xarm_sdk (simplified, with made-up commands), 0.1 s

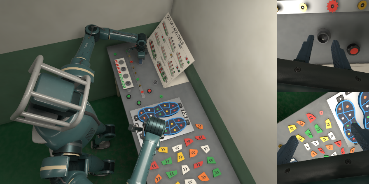R 404 -104 308, 0 0 -100, 0 100 0, 110. L 396 538 43, 0 1 -100, 0 100 1, 37. Base. Camera 317 -295 1156, 4 45 -89, 100 -4 3
right.set_servo_cartesian([403.6, -104.0, 307.8, 180.0, 0.0, 179.9])
right.set_gripper_position(850)
left.set_servo_cartesian([395.7, 538.0, 42.7, 179.5, -0.1, -179.8])
left.set_gripper_position(285)
base.move(0.0, 0.0, 0.0)

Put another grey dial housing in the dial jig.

right.set_servo_cartesian([403.7, -103.8, 307.9, 180.0, 0.1, 179.9])
left.set_servo_cartesian([395.4, 538.9, 26.6, 179.5, 0.0, -179.8])
